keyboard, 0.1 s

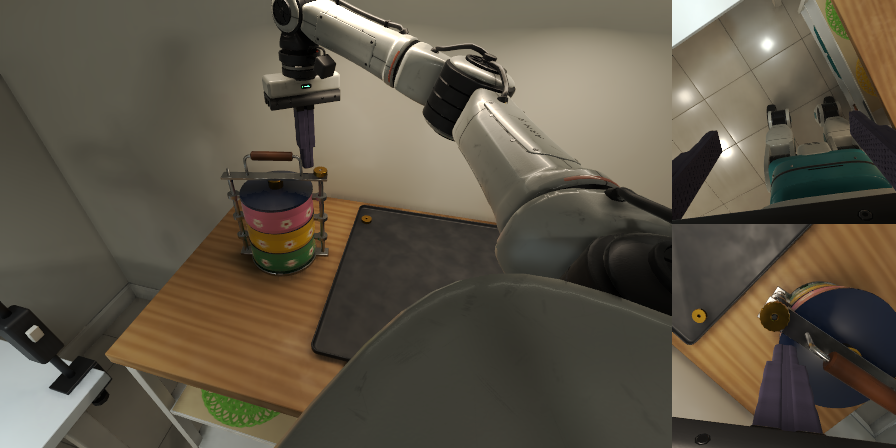R -60 316 593, 0 100 0, -92 0 -39, 0. L -250 82 20, 0 100 0, 61 0 79, 128. Base. Head -53 39. Camera 551, 0 63 77, 100 0 0

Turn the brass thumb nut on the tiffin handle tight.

R> d3 r8 s2
